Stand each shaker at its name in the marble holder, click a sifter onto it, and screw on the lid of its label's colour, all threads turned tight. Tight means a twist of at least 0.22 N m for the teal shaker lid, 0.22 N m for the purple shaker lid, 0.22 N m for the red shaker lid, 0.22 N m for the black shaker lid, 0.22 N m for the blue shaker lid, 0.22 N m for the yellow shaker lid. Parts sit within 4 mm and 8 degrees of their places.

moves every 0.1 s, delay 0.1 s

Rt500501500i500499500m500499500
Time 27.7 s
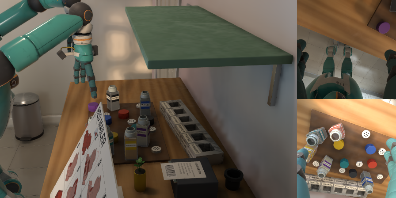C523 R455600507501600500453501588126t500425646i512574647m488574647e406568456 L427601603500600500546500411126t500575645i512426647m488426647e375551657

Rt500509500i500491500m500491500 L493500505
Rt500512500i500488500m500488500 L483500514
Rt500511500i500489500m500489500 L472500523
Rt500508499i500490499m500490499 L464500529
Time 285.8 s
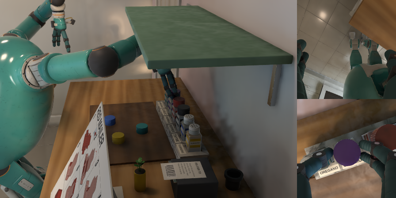C523 R532623551537593496488500401044t500469645i512529647m488531647e472574491 L396607663500600501560500420126t500575645i512426647m488426647e352581713

R502503500501489517500m500501500
R502502500500491517500e510494516
R503501500500495517500
R503501500499496516500
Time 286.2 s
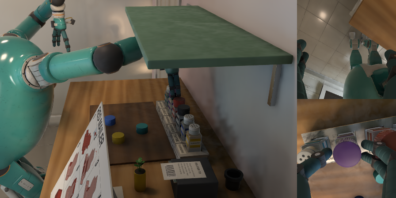C523 R533625551512599500503500400048t500467645i512532647m488532647e475573495 L396607663500600501560500420126t500575645i512426647m488426647e352581713

R502501500499483510500
R500501499500467503500
R499500499500456500500
R499500499500449499500
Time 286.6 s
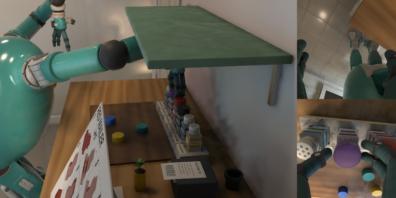C523 R533625551500600500536500407048t500467645i512532647m488532647e478572501 L396607663500600501560500420126t500575645i512426647m488426647e352581713

R500500500501446500500e499498500
R500500500501445500500
R500500500501445500500
R500500499500445500500
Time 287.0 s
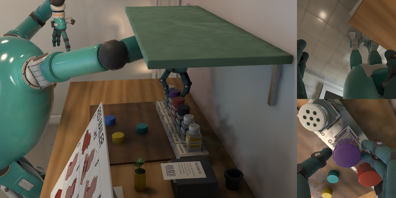C523 R533625551500600500592500461048t500467645i512532647m488532647e478572501 L396607663500600501560500420126t500575645i512426647m488426647e352582713

R500500499500446500500
R500500499501449500500
R500500500501467500500
R500500500500487500500
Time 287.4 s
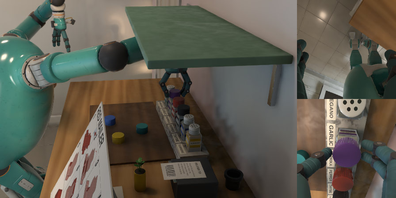C523 R533625551500600500594500535048t500467645i512532647m488532647e478573501 L396607663500600501560500420126t500575645i512426647m488426647e352582713

hold
hold
Rt500503500i500496500m500496500
R500501501t500504500i500495500m500495500
Rt500504500i500495500m500495500
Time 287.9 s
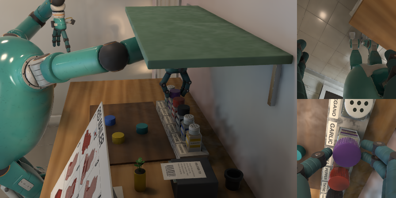C523 R533625551500600500592500540045t500468645i512530647m488530647e478573501 L396607663500600501560500420126t500575645i512426647m488426647e352582713

Rt500504500i500495500m500495500
Rt500504500i500495500m500495500
R500499500500503500500t500501500i500495500m500495500
R499499500500517500500t500506499i500496499m500496499
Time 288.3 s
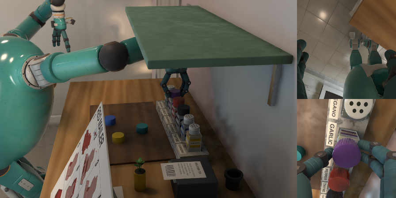C523 R533625551500600500592500540037t500471645i512526647m488526647e478573501 L396607663500600501560500420126t500575645i512426647m488426647e352582713

R499499500500532499500t500519494i500487496m500487496e498496499
R500500500500544499500t500531487i500478492m500478492
R500499501500552500500t500533485i500475490m500475490
R500500501500554501500t500533485i500473490m500473490
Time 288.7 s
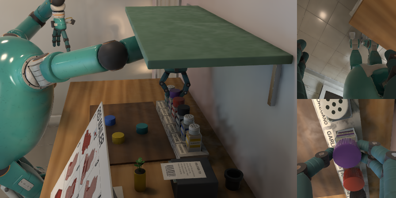C523 R533625551501600500599499488033t500474645i512524646m488525647e478572500 L396607663500600501560500420126t500575645i512426647m488426647e352581713

R500500501499554500500
R500500501499555500500
R500500501500555500500e500496502
R501500500500555501500
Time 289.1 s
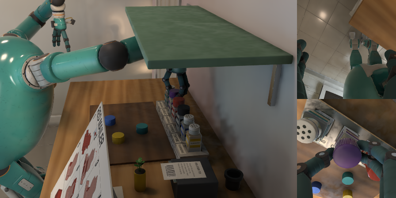C523 R533625551501600500559499420033t500474645i512524646m488525646e478572501 L396607663500600501560500420126t500575645i512426647m488426647e352582713

R501499501500555500500
R500500500499555500500
R500500500500555500500
R501500500500554500500
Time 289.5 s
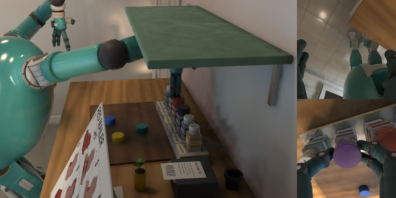C523 R533625551500600499482499402033t500474645i512524646m488525646e478571501 L396607663500600501560500420126t500575645i512426647m488426647e352581713

R501500500500555500500
R500500500500555500500e500497501
R500500500500555500500
R500499500500554500500
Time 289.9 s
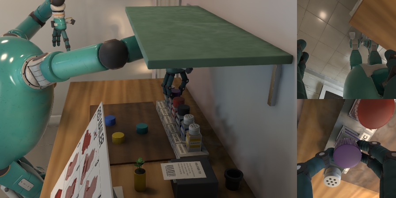C523 R533625551500600500416500446033t500474645i512524646m488525646e478571501 L396606663500600501560500420126t500575645i512426647m488426647e352581713

R501500499499555501500
R501500499499555501500
R500500500500554500500e499497500
R499500499500555500500
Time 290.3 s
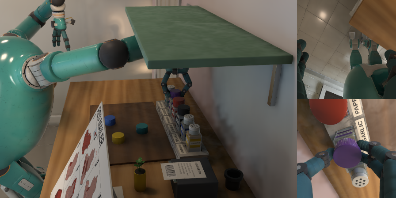C523 R533626551499600500403499525033t500474645i512524646m488525646e478571502 L396607663500600501560500420126t500575645i512426647m488426647e352581713

R499499499500555500500
R499500500499555500500
R499500500499555500500
R499500500500555500500
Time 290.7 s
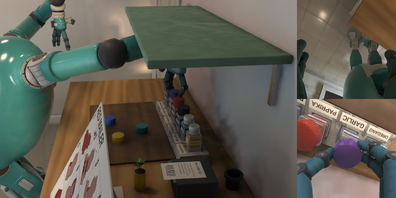C523 R533625551500600500452500588033t500474645i512524646m488525647e478571501 L396607663500600501560500420126t500575645i512426647m488426647e352581713

R500500500500554500500e499497500
R500500500500550501500
R500499501500543500500
R499500500500525500500
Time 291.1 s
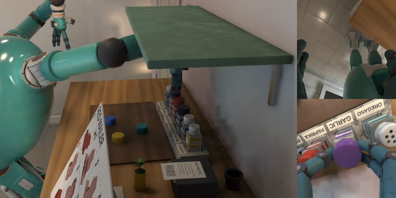C523 R533626551500600500527500596033t500474645i512524646m488525647e478570501 L396607663500600501560500420126t500575645i512426647m488426647e352581713

R500500500500509500500
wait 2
R500499501t500524491i500479493m500479493
Rt500509497i500493498m500493498
R500498501t500499500i500501500m500501500
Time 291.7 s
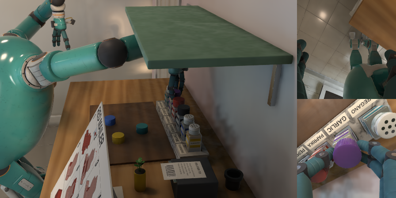C523 R533626551500600500541500591033t500474645i512524647m488525647e478570501 L396607663500600501560500420126t500575645i512426647m488426647e352581713

R500498500500497500500t500498500i500502500m500502500
R500498500500483500500t500497500i500503500m500503500
R500499500501468500500t500497500i500504500m500504500
R500499500501456500500t500496500i500505500m500505500
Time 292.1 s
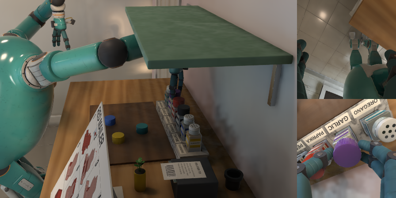C523 R533625551500600500525500597040t500471645i512527647m488528647e478570501 L396607663500600501560500420126t500575645i512426647m488426647e352581713

R501500499500449500500t500496501
R501500500500446500500t500498501m500502500e500498502
R501500501501445500500
R500500501501445500500
